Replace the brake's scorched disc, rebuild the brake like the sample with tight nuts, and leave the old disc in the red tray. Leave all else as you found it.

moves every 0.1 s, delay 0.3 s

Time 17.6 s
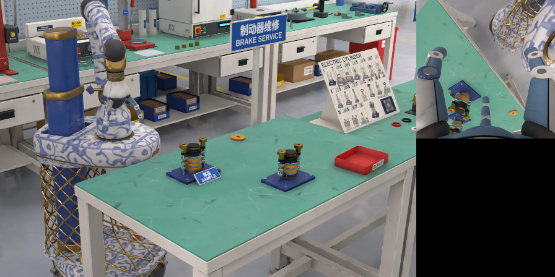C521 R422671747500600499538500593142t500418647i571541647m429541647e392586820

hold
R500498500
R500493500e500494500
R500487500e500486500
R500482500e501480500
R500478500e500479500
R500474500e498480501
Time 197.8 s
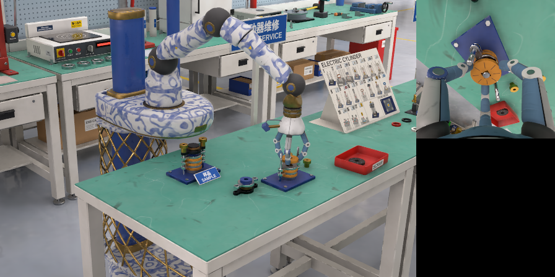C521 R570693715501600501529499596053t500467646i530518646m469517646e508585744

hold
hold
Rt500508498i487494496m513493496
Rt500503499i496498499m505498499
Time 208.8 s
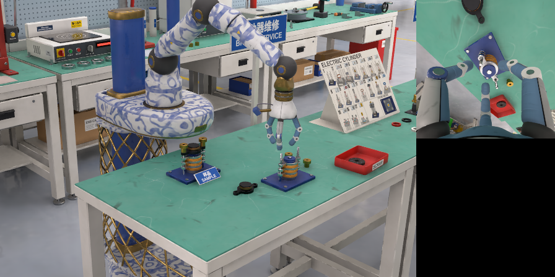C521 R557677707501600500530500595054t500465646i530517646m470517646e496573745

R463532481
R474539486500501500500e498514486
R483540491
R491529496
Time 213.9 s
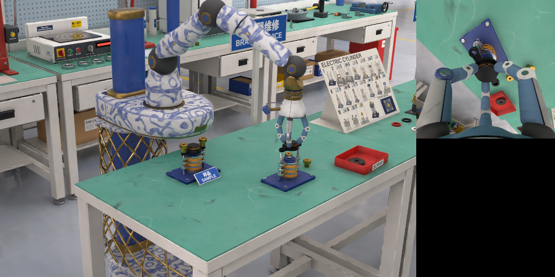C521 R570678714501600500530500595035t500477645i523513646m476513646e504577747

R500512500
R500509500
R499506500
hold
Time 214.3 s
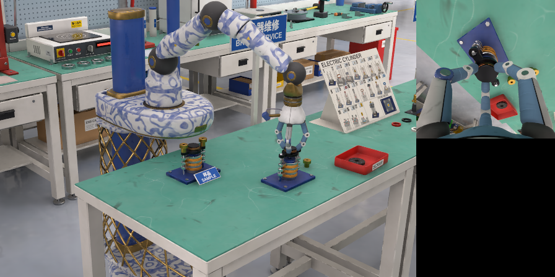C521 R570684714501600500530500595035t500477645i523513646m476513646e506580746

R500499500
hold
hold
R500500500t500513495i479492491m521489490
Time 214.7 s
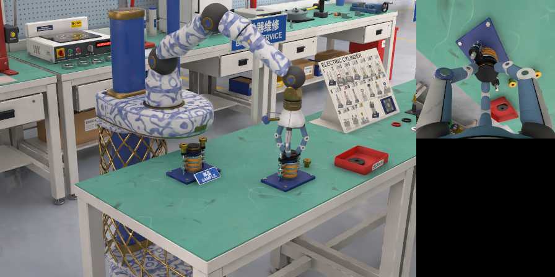C521 R569686714501600500530500595035t500477645i523513646m476514646e506581746

Rt500505499i493497498m508496498
Rt500499500i501500500m499500500
Rm499501500
Rt500499499i501501499m499501499
Rt500498500i501501500m499501500
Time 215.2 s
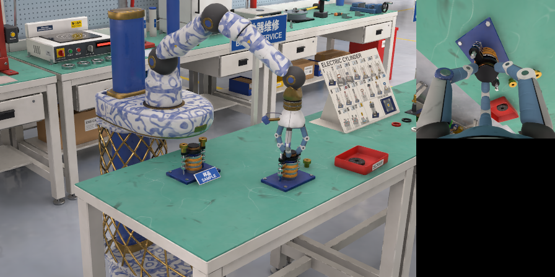C521 R570686714501600500530500595037t500475646i523514646m476514647e506581746

Rt500494500i505503500m496503500
Rt500491500i507504500m494504500
Rt500493500i505503500m496503500
Rm498501500
R500498500t500498500
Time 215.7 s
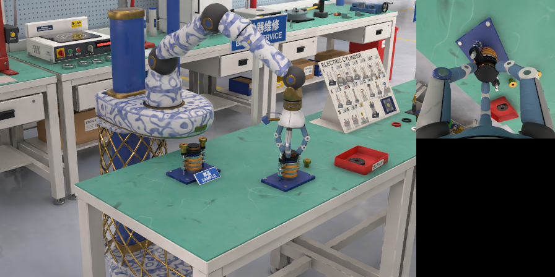C521 R569686714501600500530500595046t500470646i527516646m472516646e506581746

R500492500
R500486501t500501500i498499500m502499500
R500480505501499501500t500503500i496498500m504498500
R501478511501497501500
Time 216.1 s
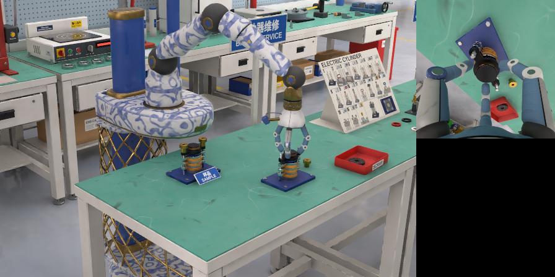C521 R570685714501600500530500595055t500465646i531518646m469518646e506580746

R503487525500492500500t500503500i497498500m504498500
R505498541500487500500t500503500i497498500m504498500
R507504552500482501500t500503501i497498501
R508508557500478501500t500503501
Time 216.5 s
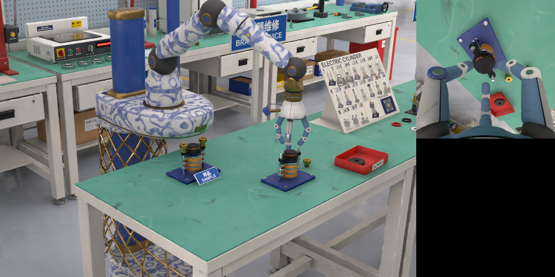C521 R570677718501600500526500596048t500467646i527516646m472516646e504575749

R507518555500475500500t500502500i497498499m503498499
R506530550500474500500t500509497i488493495m512493496
R505537541501478500500t500501500i500501500m499500500
R504539532501483500500i503502501m497502501
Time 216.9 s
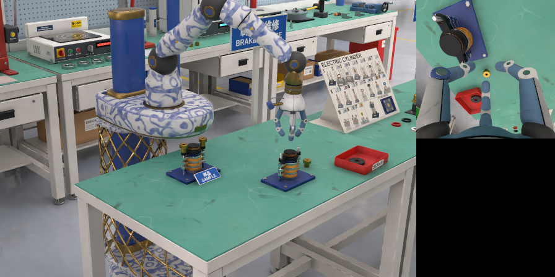C521 R573680741500600500497500600041t500471647i525514647m476514646e507572757

R503529520500488500500m494503502
R502518512500493500500
R500508506500497499500
hold
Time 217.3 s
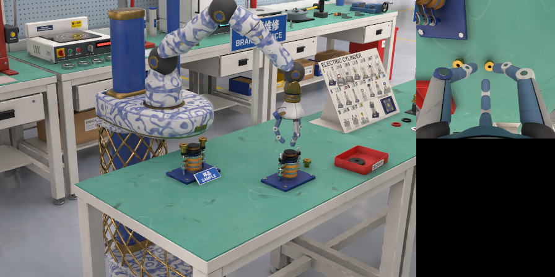C521 R575696758500600500467500594037t500473646i522513646m478513646e515579758

R499500500500500500500
hold
hold
R500503499
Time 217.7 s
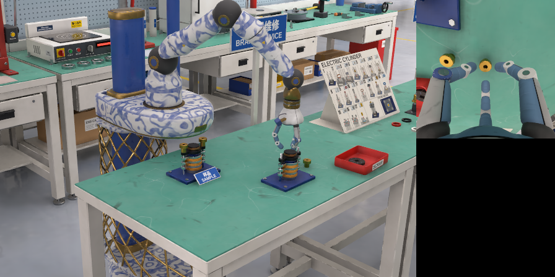C521 R575699760500600500462500593039t500472647i524514646m476514646e516580759

R500508499
R500512499
R500513500t500503500i499499500m502499500
R500511501t500505500i497498500m504498500
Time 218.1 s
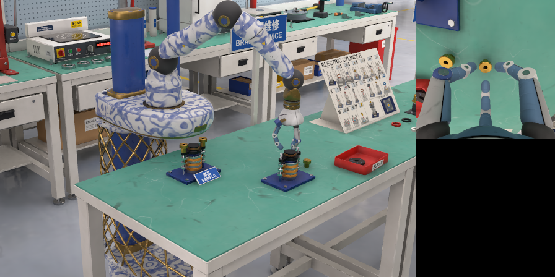C521 R575701760500600500462500593039t500472647i524514646m476514646e517581758

R500507500t500505500
R500503499t500505500i497498500m504498500
R500501500t500505500i497498500m504498500
R500500500t500505500i497498500m504498500
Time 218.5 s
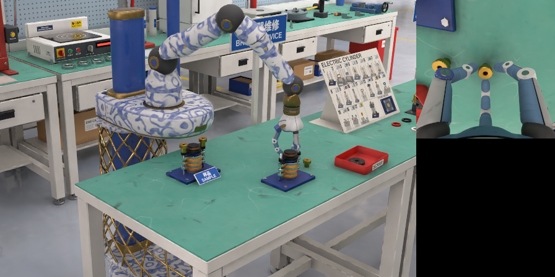C521 R575706760500600500462500593033t500477647i522513646m479512646e519584758

Rt500502500i497498500m504498500
Rt500499500i497498501m499500500
Rt500502499i499500500m501498499
Rt500507497i494497497m507495496
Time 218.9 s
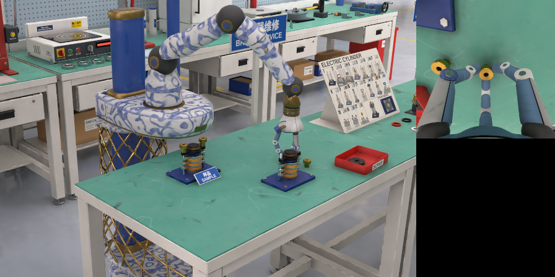C521 R575706760500600500462500593025t500481647i519511646m482511647e519584758

Rt500512495i489494494m514492493
Rt500510496i490494495m513493494
Rm512493495
Rm511493495
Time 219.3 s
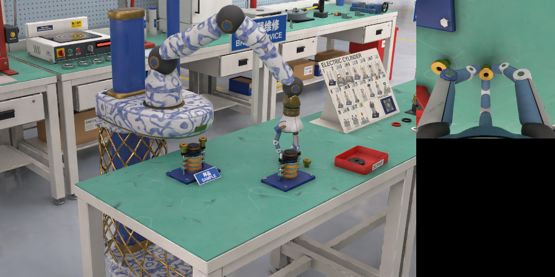C521 R575706760500600500462500593023t500482646i517510646m483510646e519584758

hold
hold
R500494500
R500486499
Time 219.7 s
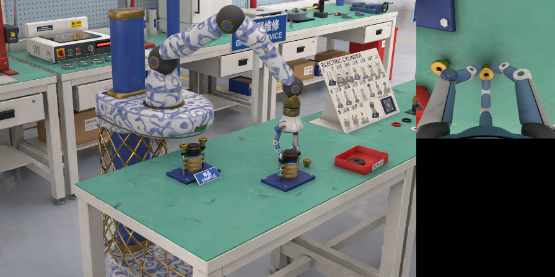C521 R575706760500600500462500593022t500482646i517510646m483511646e519584758

R498475494500498500500
R496466488500496500500
R494459479501494500500t500510496i488493494m512491494
R492456471501491501500t500511495i487492493m514490493
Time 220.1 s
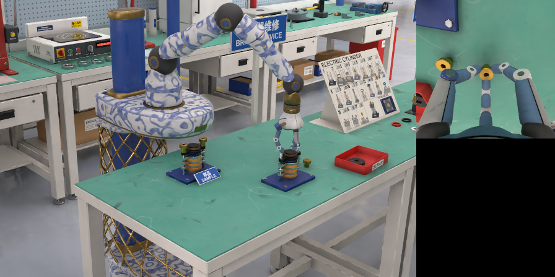C521 R575700759500600500461500592022t500482646i517510646m483511646e516580758

R491458465500488501500t500513494i485492492m515490491
R491463462500485500500
R489476457500483500500
R487489450500482500500m515490492
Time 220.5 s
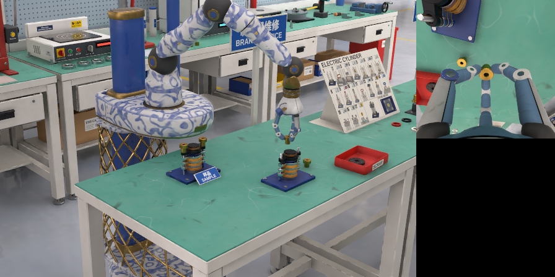C521 R572681747500600500449500586022t500483646i517510646m483510646e505572754

R486497447500483501500
R486499448500485501500
R487500454500488500500
R489501462500490500500
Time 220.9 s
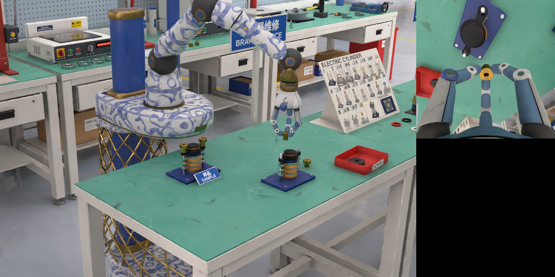C521 R567675725500600500428500570022t500483646i517510646m484510646e497574745

R493502476500493500500
R497504487499496500500
R499503495
hold
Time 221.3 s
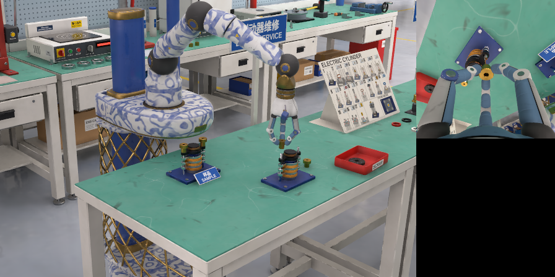C521 R562675709500600501418499558022t500483646i517510646m484510646e493579737

hold
R500502500
R501506499
R501509499
R500510500
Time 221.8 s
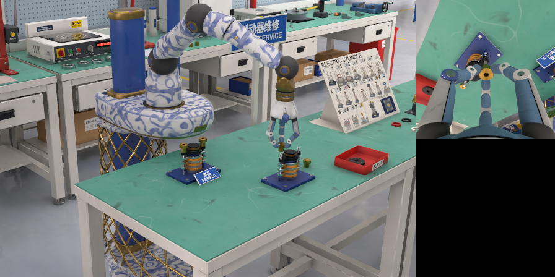C521 R562676707500600500418500557022t500483646i517510646m484510646e493580737

R500509500
R500507500
hold
hold
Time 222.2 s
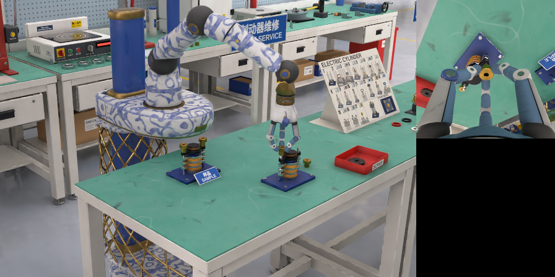C521 R562680707500600500418500557022t500483646i517510646m484510646e494582736

hold
R499501500500524500500t500513494i484490491m517489491
R499501500500549500500t500514493i483490490m517489490
R499500500500557500500
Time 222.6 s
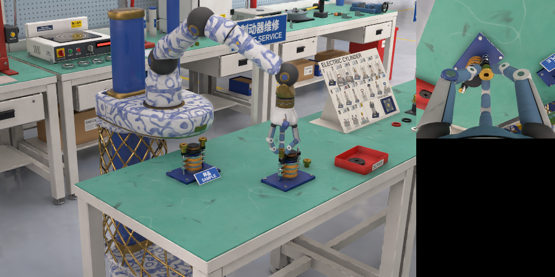C521 R562681707500600500418500557022t500483646i517510646m483510646e495582736

R499500500500558500500
R499500500500558500500
R499500501499558500500
R499500501499557500500
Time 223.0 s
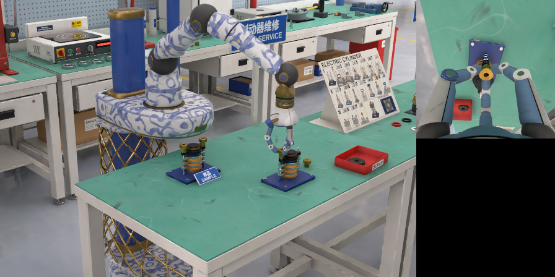C521 R562682707500600500484500599021t500483646i517509645m484510646e498580740

R499500501500557500500
R499500501500557500500
R499500501500558500500
R500500501500558500500
